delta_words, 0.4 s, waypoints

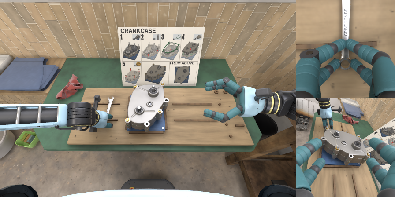R 190 352 241, -93 27 26, 16 -34 93, 70, tips 18 -43 129, 19 43 130, -19 43 129, -19 -43 130. L -198 565 266, 2 94 34, 100 0 -5, 0, tips 19 6 130, 19 -6 131, -19 -16 131, -19 15 131. Base. Head 0 55. Camera 605, 0 82 57, 100 0 0

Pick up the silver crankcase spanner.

R right 0t500500501m500499500 L right 1 up 1 away 15 open 1t500498499i500503498m500506498r500495498 B500500500 E500500
